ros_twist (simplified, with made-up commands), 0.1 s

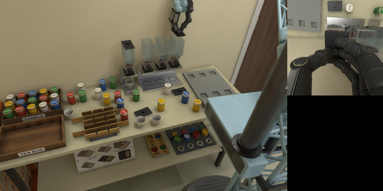R 793 146 390, -1 5 -100, -11 99 5, 13, tips 0 -18 176, 30 7 177, 0 19 178, -30 7 177. Base. Camera -402 600 962, 73 -15 -66, -19 -98 1

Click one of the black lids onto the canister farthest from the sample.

twist: {linear: {x: 0.009, y: 0.000, z: -0.031}, angular: {x: 0.00, y: 0.00, z: 0.00}}
gripper: {position: 0.000}
thumb: {thumb_x: 0.000, thumb_y: 0.000, thumb_z: 0.000}
index: {index_x: 0.000, index_y: 0.000, index_z: 0.000}
middle: {middle_x: 0.000, middle_y: 0.000, middle_z: 0.000}
ring: {ring_x: 0.000, ring_y: 0.000, ring_z: 0.000}
cmd_vel: {linear: {x: 0.000, y: 0.000}, angular: {z: 0.00}}
